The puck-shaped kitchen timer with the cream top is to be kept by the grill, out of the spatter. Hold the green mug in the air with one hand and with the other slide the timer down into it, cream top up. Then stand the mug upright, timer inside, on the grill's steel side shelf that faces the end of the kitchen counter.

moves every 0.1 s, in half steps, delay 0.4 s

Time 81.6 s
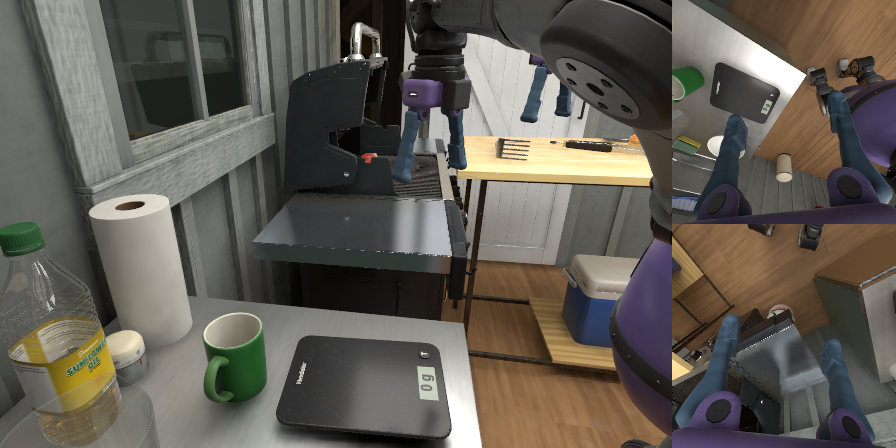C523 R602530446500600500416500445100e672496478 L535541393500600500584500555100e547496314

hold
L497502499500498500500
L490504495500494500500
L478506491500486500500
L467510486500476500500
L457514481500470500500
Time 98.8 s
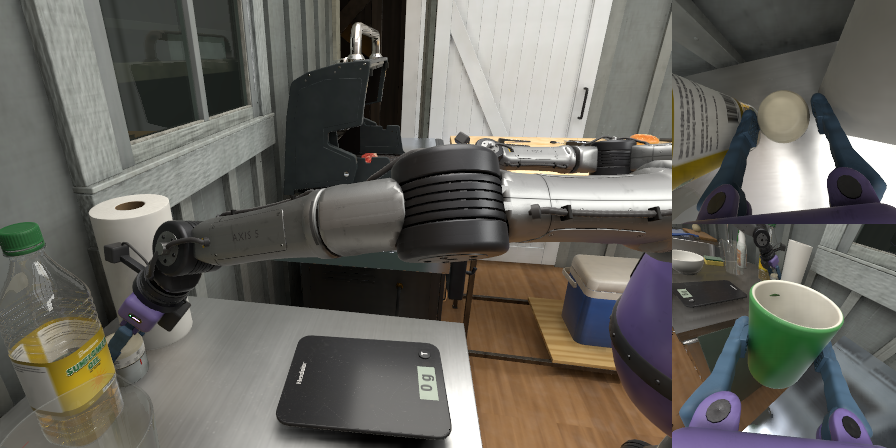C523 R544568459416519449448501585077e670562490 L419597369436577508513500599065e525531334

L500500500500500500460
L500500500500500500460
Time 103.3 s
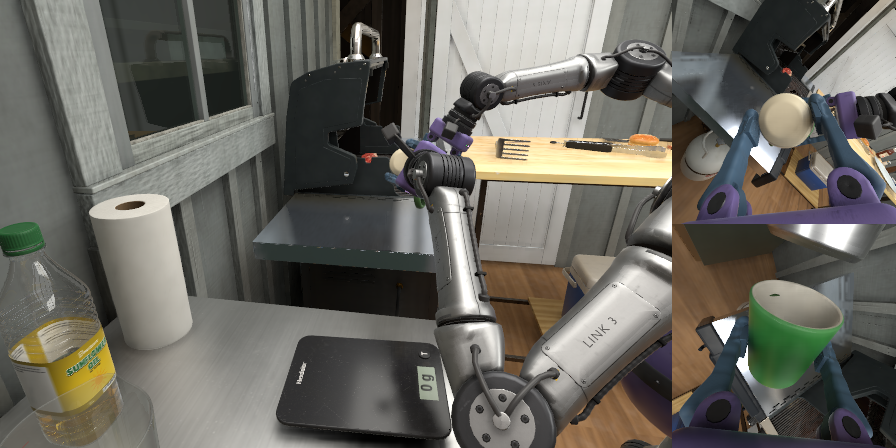C523 R549565469449586504435458563077e656510474 L534549445489514598554418518060e542588325

L506502506502500499500
L512504517
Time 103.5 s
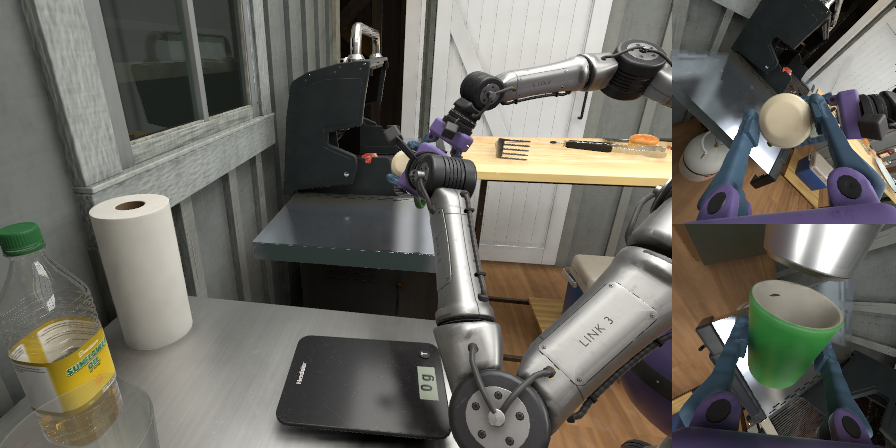C523 R549565469449586504435458563077e656510474 L535550447489514598554418518060e542589327

L515508524
L517514528
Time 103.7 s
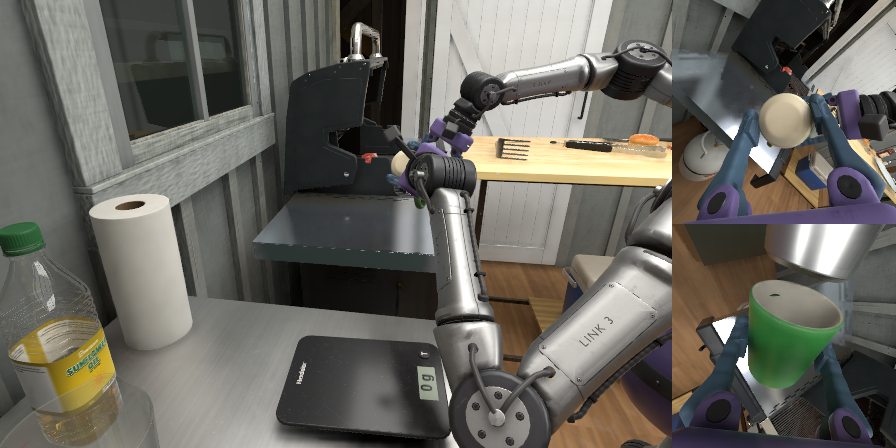C523 R549565468449586504435458563077e656510474 L535550446489514598554418518060e542589327

L518516525
L518516525
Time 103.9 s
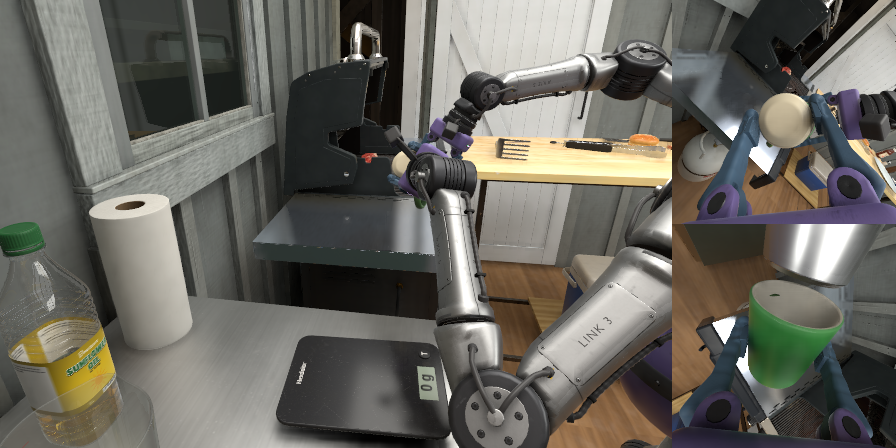C523 R549565468449586504435458563077e656510474 L535550447489514598554418517060e542590328

R496502501 L496504501500500500500
L496500499
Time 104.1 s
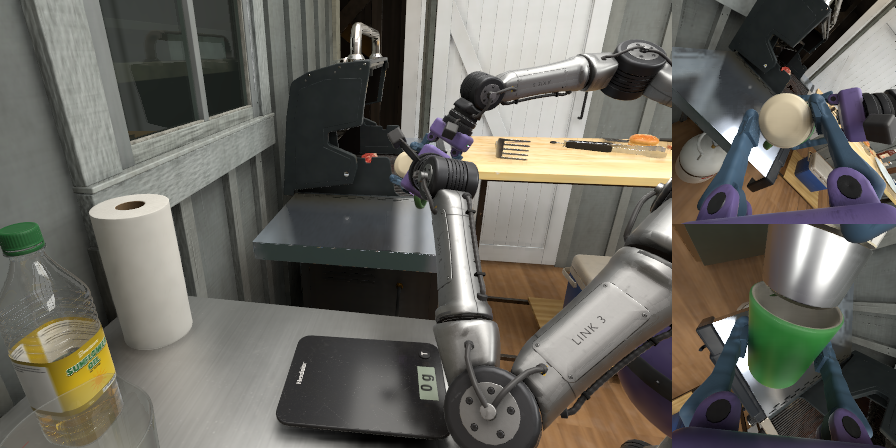C523 R549565468449586504435458563077e656510474 L537552451489513598554418517060e542591331

hold
hold
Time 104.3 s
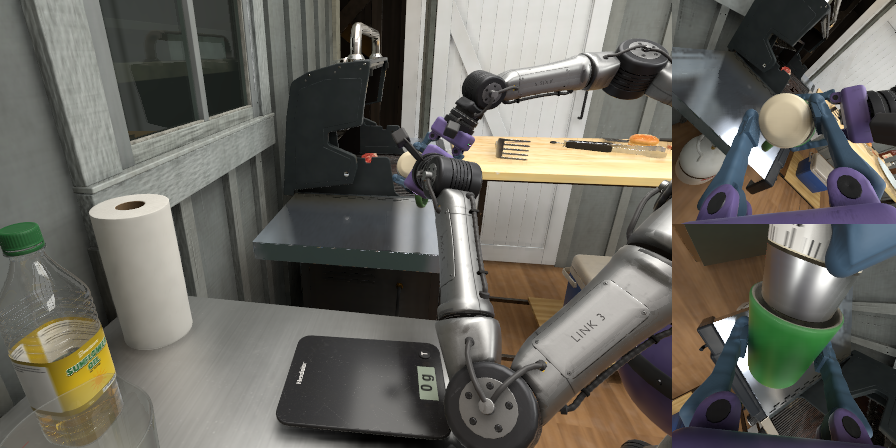C523 R549565468449586504435458563077e656510474 L538552452489513598555418518060e543592333

hold
L494502500500500500500
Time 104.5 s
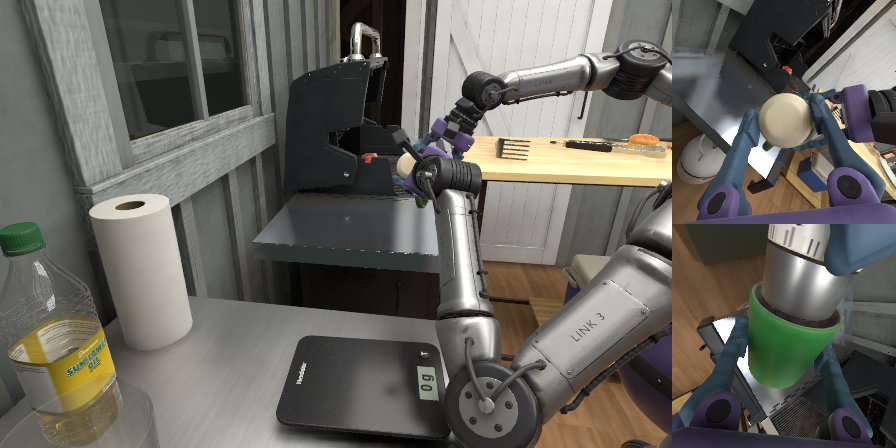C523 R549565469449586504435458563077e656510474 L538552452488514598555419518060e543592333

Le493488492
Le488480485
L499498498e488478485
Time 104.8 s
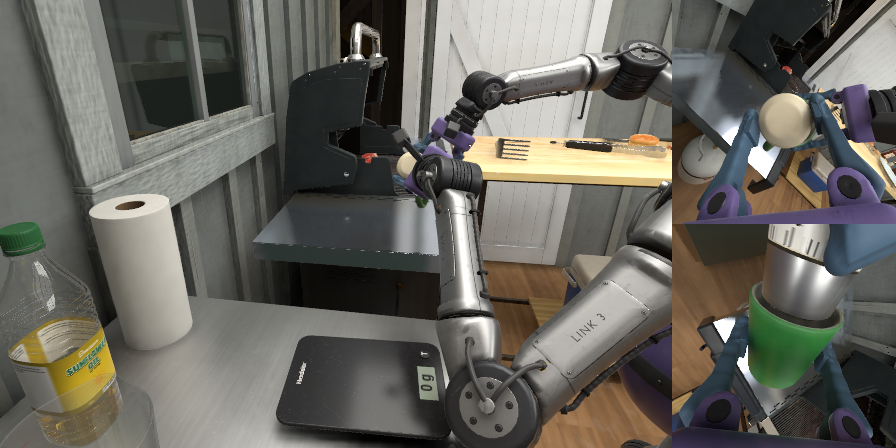C523 R549565468449586504435458563077e656510474 L539552452488514598556419518060e543592333

hold
L502498499
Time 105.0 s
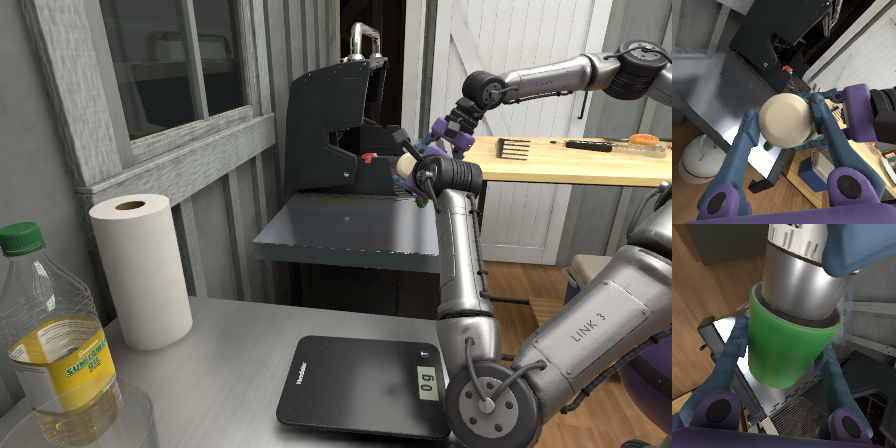C523 R549565468449586504435458563077e656510474 L538553452488514598556419518060e543592333

hold
hold
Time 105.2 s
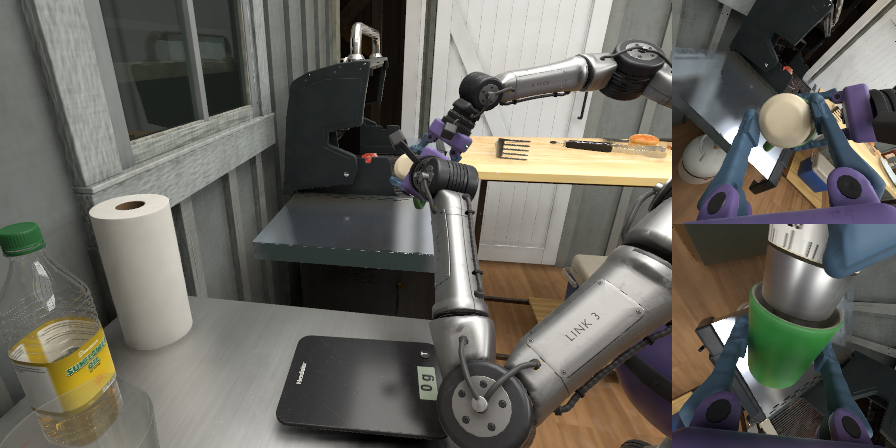C523 R548566468449586504434459563077e656510474 L537553452488514598555419518060e541590332

L502498499
Le483468483
